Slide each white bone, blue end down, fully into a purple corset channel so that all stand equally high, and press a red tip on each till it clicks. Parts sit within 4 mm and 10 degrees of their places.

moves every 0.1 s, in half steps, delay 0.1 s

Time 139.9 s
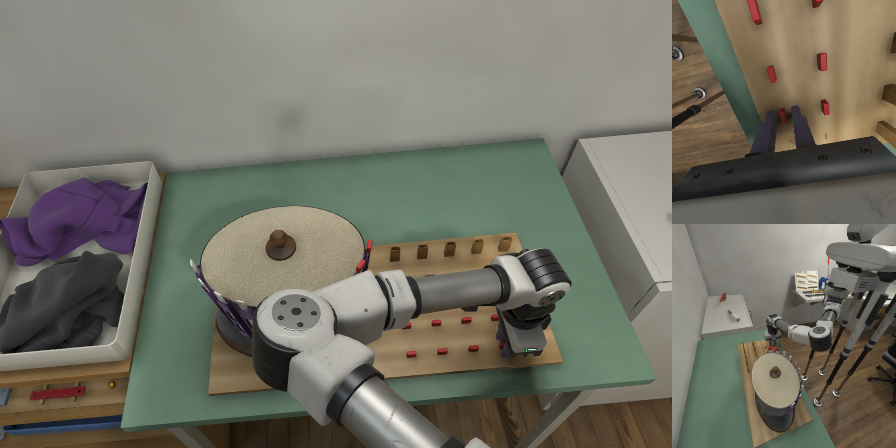C552 R563716342500600500492500600022e482634309

hold
hold
hold
hold
hold
R500472500
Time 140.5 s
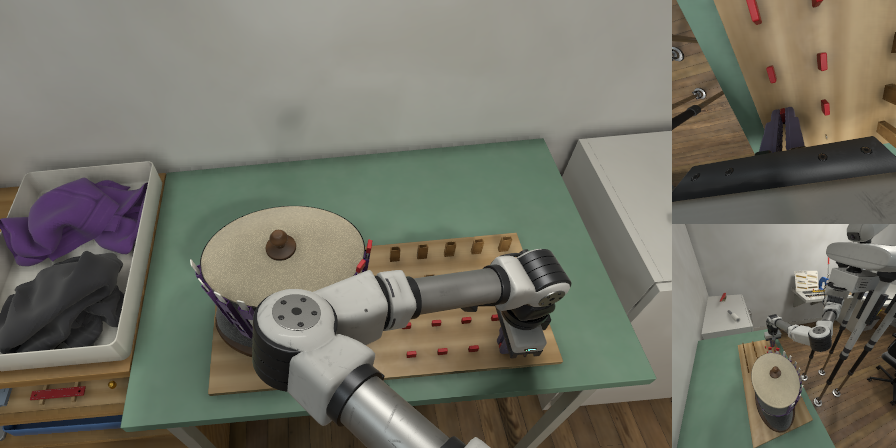C552 R563716342500600500492500600006e482634309

R496446502
R481420501501496502500
R463410500501490502500
R444408500501486502500
R433412500501484502500
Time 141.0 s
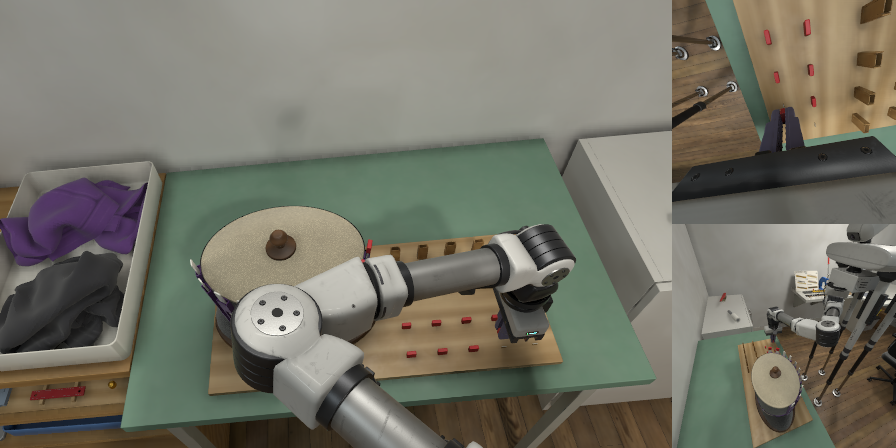C552 R558699342500600501488499599006e479625305

R426416500501482502500e459456433
R425416501502480504500e463462431
R425416501502480504500e467458431
R425416503502482504500
R425416503503482501500
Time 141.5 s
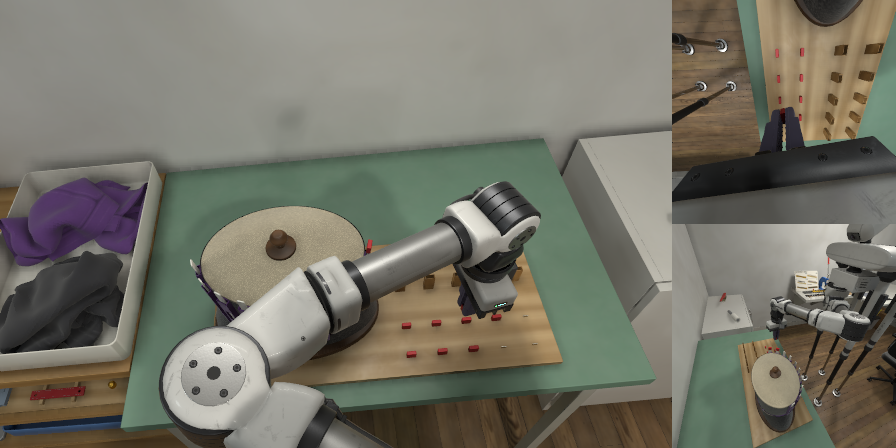C552 R539676342498600503472497596006e469613288

R425418501503480501500
R420422501502480504500
R418424501502480504500
R412430502503478503500
R408438502503476503500
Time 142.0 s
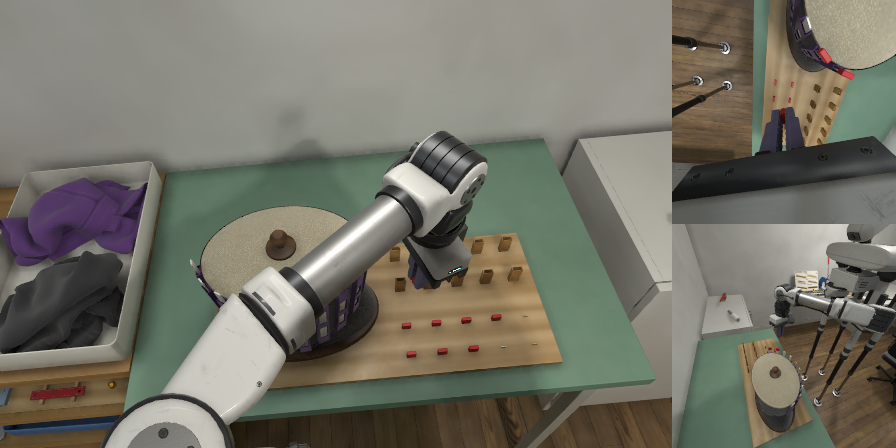C552 R518655342496600504455494589006e465603271

R403450501502476504500
R406466502502476504500
R429490501503482503500
R455508501503490501500
R479514502501496502500
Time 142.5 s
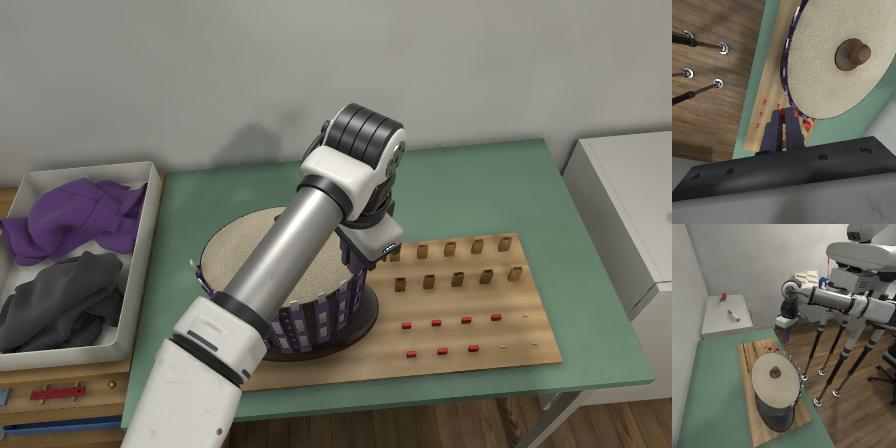C552 R497647342493600506440491579006e463600258

R494512502
hold
hold
hold
R500500500
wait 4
R500504500
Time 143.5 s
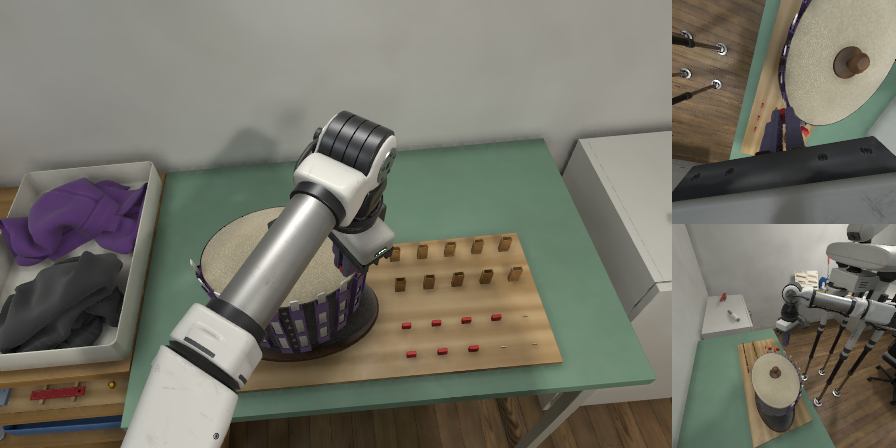C552 R495649342492600506439491579006e463601257

hold
hold
hold
R498516501
R497532503
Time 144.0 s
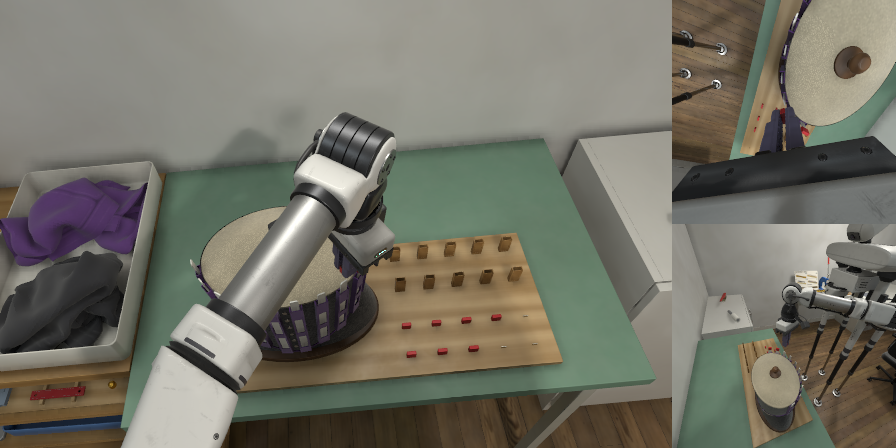C552 R495649342492600506439491579006e463601257

R497542503499498498500
R499538503
R498532501500500500500
R498524501
R498520501
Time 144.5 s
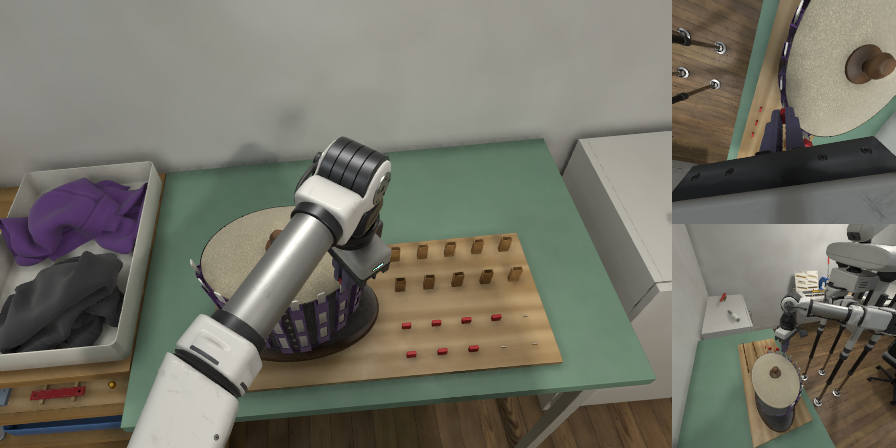C552 R494659343492600505438491578006e462606258

R498522501
R500522500
R500524500
hold
R498524501
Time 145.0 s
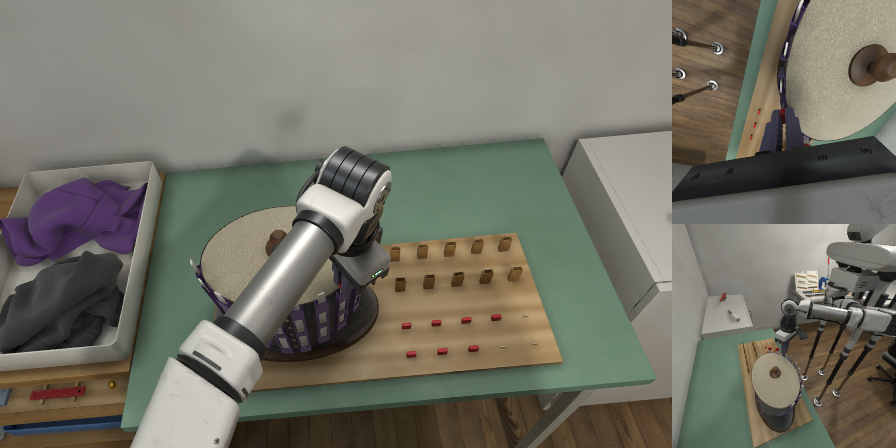C552 R494661343492599506438490578006e461607258

hold
hold
R500514500
R500506500497500499510
R500504500
R502502499
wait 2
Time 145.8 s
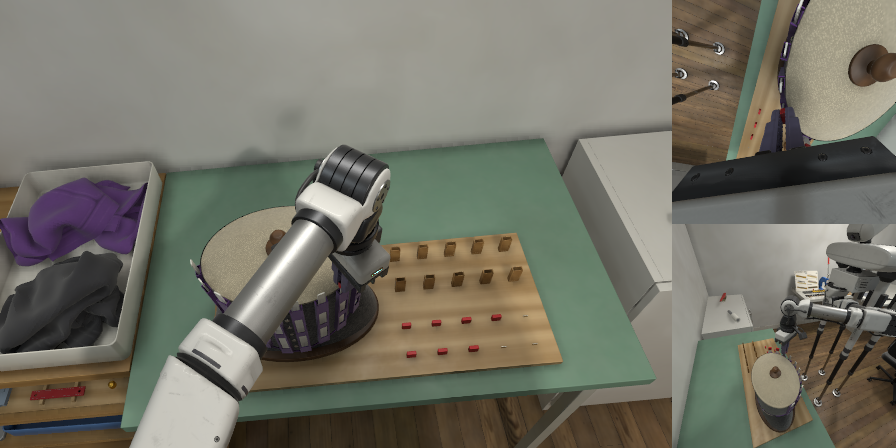C552 R494661343492600505438491578012e461607258

hold
hold
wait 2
R500476500500500500506
R506452500
R529438503499506498500
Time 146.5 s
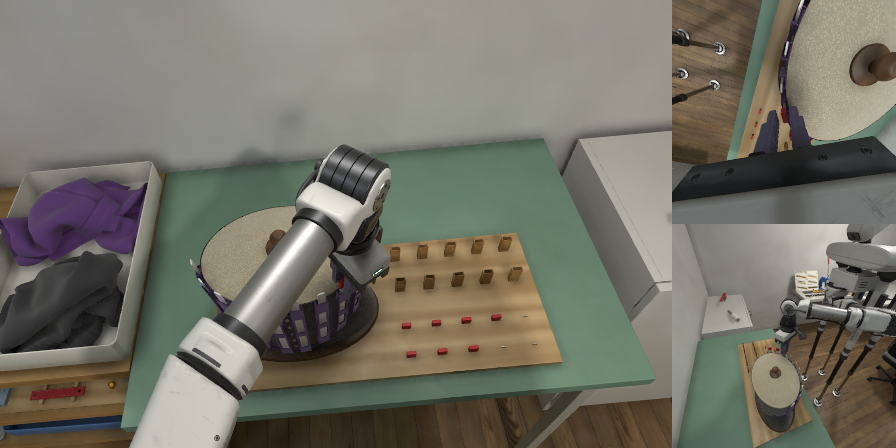C552 R494660343492600505438491578016e462606258

R558444508497514499500
R582478514497520499500
R594520517497524497500
R598550518497526497500
R594562517497524497500
